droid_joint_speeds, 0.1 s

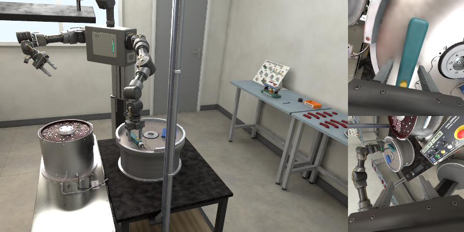R joints 82 39 -70 92 -68 29 141, 541 -119 1248, -14 76 -64, 11 -63 -77, 60. L joints 75 40 -113 44 -58 14 158, 572 527 937, 0 0 -100, -84 54 0, 60. Torso joints 937. Base. Camera 1816 1269 1711, -85 -34 -39, -39 92 6

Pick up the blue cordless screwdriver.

[0.00, 0.01, 0.00, 0.01, 0.00, 0.00, 0.00, 0.46, 0.00, 0.00, 0.00, 0.00, 0.00, 0.00, 0.00, 0.82, 0.000, 0.000, 0.000, 0.00]
